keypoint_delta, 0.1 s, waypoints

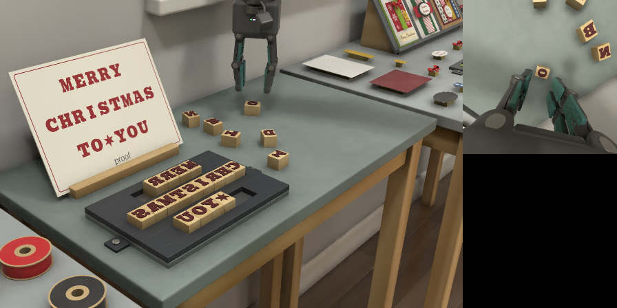R 52 372 1050, 1 100 0, -99 1 16, 39. Camera 1195, 1 45 89, 100 -2 0

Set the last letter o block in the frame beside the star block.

R498528500500500500500500500
